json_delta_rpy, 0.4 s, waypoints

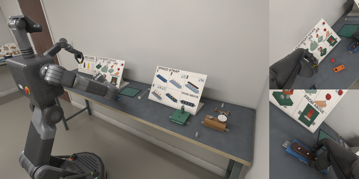R 502 -81 35, 0 0 -100, 100 -3 0, 33, tips 16 21 124, 24 69 125, 7 69 125, -10 43 56, -22 41 51. L 480 252 303, 0 0 -100, -97 25 0, 7, tips 15 -35 125, 24 -57 125, 6 -57 125, -10 -42 57, -22 -41 52. Base. Camera -351 -1036 699, 70 55 -45, 59 -81 -7

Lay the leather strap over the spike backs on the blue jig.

{"right": {"grip": 0.44, "thumb": {"thumb_x": -1.0, "thumb_y": -2.7, "thumb_z": 0.2}, "index": {"index_x": 0.0, "index_y": 6.5, "index_z": 0.0}, "middle": {"middle_x": 0.0, "middle_y": 5.0, "middle_z": 0.0}, "ring": {"ring_x": 0.1, "ring_y": -2.6, "ring_z": 7.8}, "little": {"little_x": 0.9, "little_y": -2.0, "little_z": 6.4}}, "left": {"position": {"x": 0.0, "y": -0.1, "z": 0.1}, "rotation": {"roll": 0.1, "pitch": 0.0, "yaw": 0.0}, "grip": 0.00, "thumb": {"thumb_x": 0.1, "thumb_y": -6.1, "thumb_z": -1.9}, "index": {"index_x": -0.7, "index_y": 3.3, "index_z": -1.0}, "middle": {"middle_x": 0.0, "middle_y": 2.5, "middle_z": -1.1}, "ring": {"ring_x": -0.1, "ring_y": 0.0, "ring_z": -0.5}, "little": {"little_x": 0.4, "little_y": 0.0, "little_z": -0.2}}}
